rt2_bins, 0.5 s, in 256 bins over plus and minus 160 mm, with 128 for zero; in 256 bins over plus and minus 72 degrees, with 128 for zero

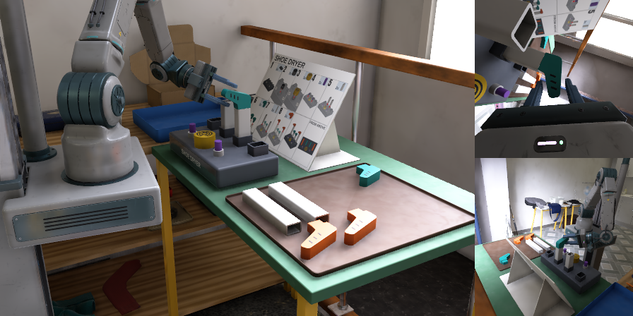R 435 249 216, 65 -71 -27, 45 7 89, 45. Base. Camera 37 -1063 560, 28 89 -36, 95 -31 -2

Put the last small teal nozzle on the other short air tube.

0 111 124 140 125 129 128 150 128 128 128
